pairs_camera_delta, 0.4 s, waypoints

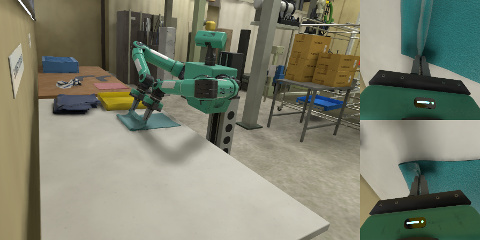R -302 -70 1542, -43 90 6, 75 32 57, 4. L -199 -6 1381, -46 88 12, 76 32 57, 4. Base. Camera 513, 9 -94 -32

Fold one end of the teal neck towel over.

R: position x=+7 y=+20 z=+13 rotation rx=-2.2 ry=-1.5 rz=+3.5 grip=-1 | L: position x=+8 y=+20 z=+13 rotation rx=-1.9 ry=-1.4 rz=+3.6 grip=-4 | base forward=+0 left=+0 turn_left=+0.0
